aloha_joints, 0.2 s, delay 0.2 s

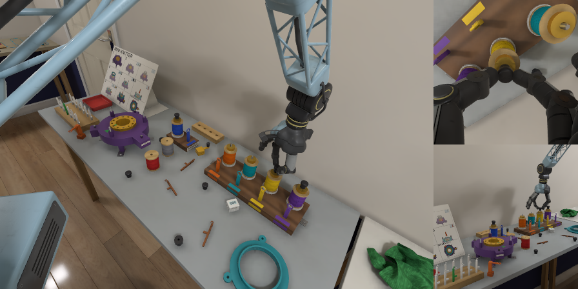R joints 76 47 11 93 -8 39 -59, 339 -680 149, 6 -1 -100, 100 -7 6, 17, tips 0 -22 175, 30 95 176, 0 19 177, -30 94 176. Torso joints 578. Base. Camera -113 -321 645, 75 -22 -63, -22 -97 8
[1.330, 0.826, 0.185, 1.618, -0.133, 0.678, -1.035, 0.11, 0.000, -0.022, 0.175, 0.030, 0.095, 0.176, 0.000, 0.019, 0.177, -0.030, 0.094, 0.176, 0.578, 0.000, 0.000, 0.000]

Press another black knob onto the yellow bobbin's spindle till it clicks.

[1.319, 0.845, 0.174, 1.619, -0.140, 0.655, -1.026, 0.00, 0.000, 0.013, 0.156, 0.030, 0.097, 0.175, 0.000, -0.031, 0.145, -0.030, 0.097, 0.176, 0.578, 0.000, 0.000, 0.000]
